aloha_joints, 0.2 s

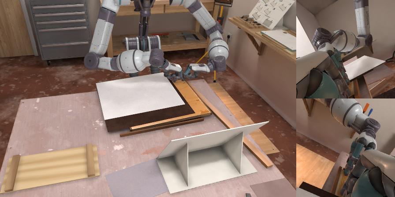R joints 35 26 -49 120 57 -73 -28, 389 103 809, -11 12 -99, 3 99 12, 0, tips 29 54 100, 26 61 154, 9 54 93. L joints 4 46 -11 111 114 -67 -84, 382 181 805, -5 -59 -81, -7 81 -58, 0, tips 30 -55 100, 25 -63 155, 9 -54 93. Torso joints 511. Base. Camera 1754 -424 1678, -79 20 -57, 24 97 2
[0.076, 0.800, -0.184, 1.944, 1.984, -1.168, -1.459, 0.00, 0.030, -0.055, 0.100, 0.025, -0.063, 0.155, 0.009, -0.054, 0.093, 0.606, 0.446, -0.855, 2.089, 0.997, -1.271, -0.491, 0.00, 0.029, 0.054, 0.100, 0.026, 0.061, 0.154, 0.009, 0.054, 0.093, 0.511, 0.000, 0.000, 0.000]

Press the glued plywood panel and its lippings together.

[0.093, 0.786, -0.206, 1.928, 1.963, -1.164, -1.459, 0.00, 0.030, -0.055, 0.100, 0.026, -0.059, 0.154, 0.009, -0.055, 0.093, 0.601, 0.451, -0.863, 2.067, 0.983, -1.264, -0.511, 0.00, 0.030, 0.055, 0.100, 0.026, 0.059, 0.154, 0.008, 0.054, 0.092, 0.509, 0.000, 0.000, 0.000]
